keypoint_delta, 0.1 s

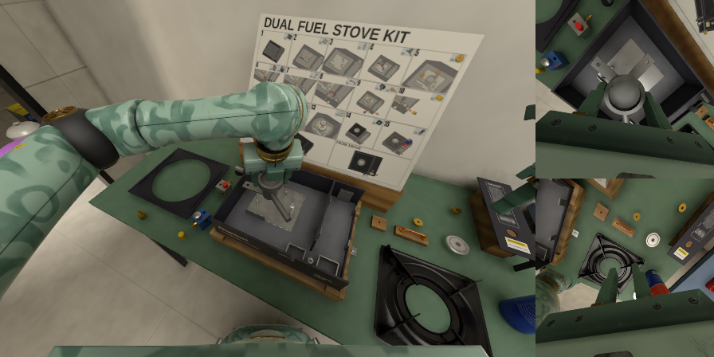R 430 288 184, 0 100 0, 94 0 34, 24. L 7 352 293, -3 98 20, 99 0 12, 61. Base. Head 0 50. Camera 545, 0 76 64, 100 0 0

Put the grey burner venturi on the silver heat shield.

R499500500 L513537495491501498510501504 B500500500
